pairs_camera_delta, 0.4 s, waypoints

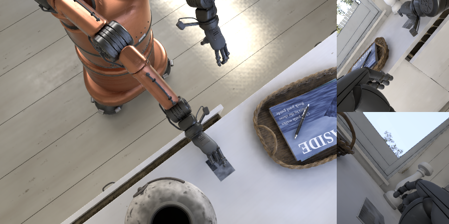R 166 160 1086, 41 74 54, 45 35 -82, 42, tips 12 2 99, 12 77 101, 5 36 62, -8 34 55. L 151 -207 1134, 0 30 95, -61 -76 24, 81, tips 13 10 103, 18 -89 104, 3 -89 105, -11 -90 102. Camera 1114, 0 -30 -95

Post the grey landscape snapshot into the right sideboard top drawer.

R: position x=+4 y=+5 z=-6 rotation rx=-2.7 ry=+2.2 rz=-0.7 grip=+3 thumb thumb_x=+0 thumb_y=-2 thumb_z=+0 index index_x=+0 index_y=+0 index_z=-1 middle middle_x=+0 middle_y=+0 middle_z=+0 ring ring_x=+0 ring_y=+0 ring_z=+0 | L: position x=+0 y=+0 z=+0
